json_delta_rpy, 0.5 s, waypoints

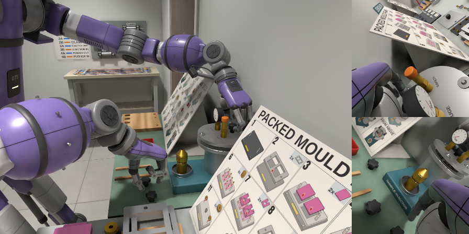R 411 -132 58, 6 -5 -100, 82 57 2, 20, tips 15 22 124, 15 71 126, 7 44 74, -10 40 66. L 636 -21 150, 12 -2 -99, -30 95 -6, 5, tips 16 -33 107, 19 -62 109, 6 -44 63, -13 -56 121. Base. Camera 474 -617 423, 0 93 -37, 100 0 0

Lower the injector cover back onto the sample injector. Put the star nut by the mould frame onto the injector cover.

{"right": {"position": {"x": -0.2, "y": 0.1, "z": 0.0}, "thumb": {"thumb_x": 0.1, "thumb_y": -0.1, "thumb_z": 0.0}, "index": {"index_x": -0.2, "index_y": -0.2, "index_z": 0.0}, "middle": {"middle_x": 0.0, "middle_y": 0.1, "middle_z": 0.2}, "ring": {"ring_x": 0.0, "ring_y": 0.5, "ring_z": -0.1}}, "left": {"position": {"x": -0.8, "y": 0.7, "z": -6.5}, "rotation": {"roll": 0.0, "pitch": 0.2, "yaw": 0.0}, "grip": 0.00, "thumb": {"thumb_x": 4.5, "thumb_y": -23.5, "thumb_z": -15.2}, "index": {"index_x": 3.9, "index_y": 24.2, "index_z": -18.2}, "middle": {"middle_x": 0.0, "middle_y": 0.0, "middle_z": 0.3}, "ring": {"ring_x": -0.1, "ring_y": -1.1, "ring_z": 0.4}}, "base": {"forward": 0.1, "left": 0.1, "turn_left": 0.0}}
